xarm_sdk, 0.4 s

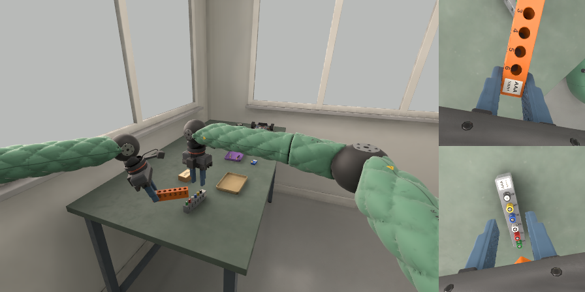R 826 231 101, -1 -1 -100, -36 -93 1, 34. L 710 356 97, 14 -31 -94, -92 -40 0, 23. Camera 154 25 541, 91 16 -38, 18 -98 0
right.set_servo_cartesian([826.0, 231.5, 101.2, 179.3, 0.3, -21.0])
right.set_gripper_position(261)
left.set_servo_cartesian([709.5, 356.4, 97.1, -180.0, -20.1, -66.5])
left.set_gripper_position(180)

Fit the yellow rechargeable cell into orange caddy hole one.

right.set_servo_cartesian([827.8, 233.0, 91.5, 179.7, -0.1, -21.0])
left.set_servo_cartesian([707.9, 357.3, 98.6, -179.8, -20.1, -66.8])
left.set_gripper_position(0)
